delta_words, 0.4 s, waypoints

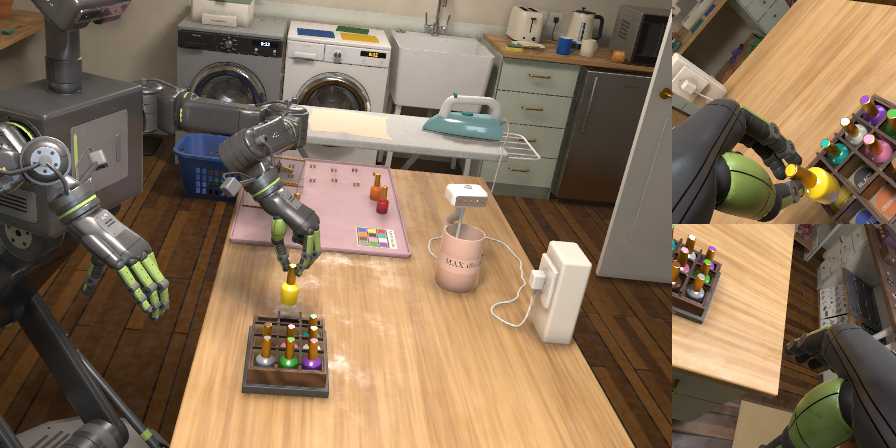R -249 569 930, 0 100 0, 97 0 -24, 96, tips 15 -12 123, 21 106 124, 4 106 125, -13 107 122, -28 104 102. L -9 616 1164, 6 100 -1, -97 6 25, 7, tips 15 -34 125, 24 -58 126, 6 -55 125, -10 -42 59, -21 -40 53. Base. Camera 1626, 4 41 91, 99 -11 0

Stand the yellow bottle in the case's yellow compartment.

R right 0t500500500 L right 2 down 21 away 4 tipaway 0 close 7t501496499i499504499m500498500r500501504l500501504 B500500500
